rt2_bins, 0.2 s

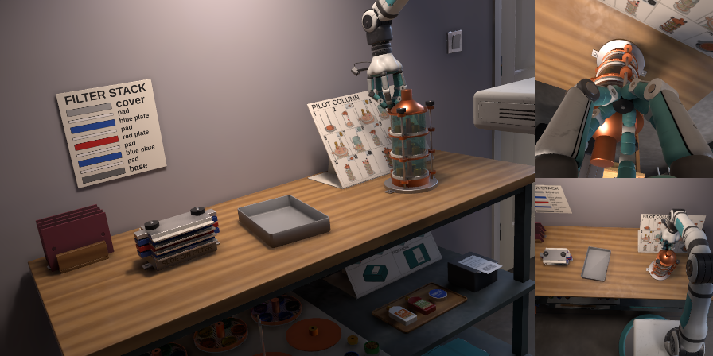R 617 18 252, -15 0 -99, -51 -86 7, 19, tips 0 -16 146, 13 -10 144, 15 9 144, -4 18 145, -18 -3 146. Base. Camera -537 1117 515, 84 -46 -28, -51 -85 -12

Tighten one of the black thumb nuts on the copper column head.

0 128 128 128 124 127 105 248 128 128 128 129 129 129 127 128 128 128 128 128 129 127 128 128 128 128
